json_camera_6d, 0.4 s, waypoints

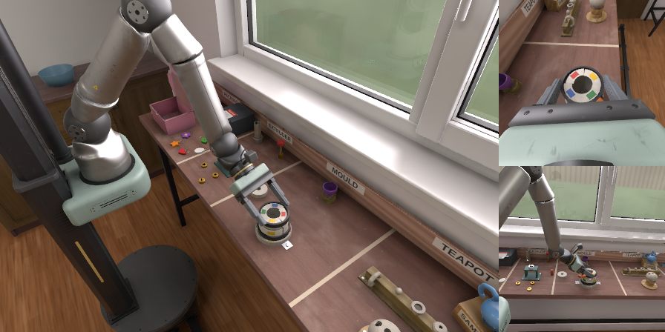R 63 120 809, 60 80 -9, -71 47 -51, 80. Base. Camera 689, -5 -77 -63
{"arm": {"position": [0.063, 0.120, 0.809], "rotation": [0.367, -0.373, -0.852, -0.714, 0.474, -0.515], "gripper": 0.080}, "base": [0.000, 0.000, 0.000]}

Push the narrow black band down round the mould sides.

{"arm": {"position": [0.064, 0.136, 0.823], "rotation": [0.374, -0.367, -0.852, -0.715, 0.471, -0.517], "gripper": 0.070}, "base": [0.000, 0.000, 0.000]}
